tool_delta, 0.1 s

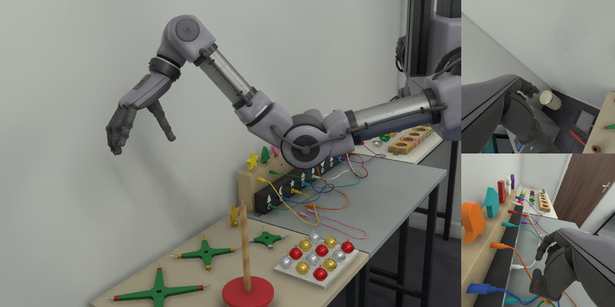R 296 679 1784, -20 94 27, 85 3 52, 6, tips 15 31 109, 22 61 109, 5 44 74, -11 40 66, -27 37 59. L -197 309 967, 5 99 -9, 90 -1 44, 96, tips 15 12 123, 26 -105 124, 5 -106 125, -16 -106 122, -40 -102 103. Base. Camera 806, -2 34 94, 100 6 0

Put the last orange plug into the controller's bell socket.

R478480495501504495501t500500500i500500500m500500500r500500500l500500500 L500500500 B500500500
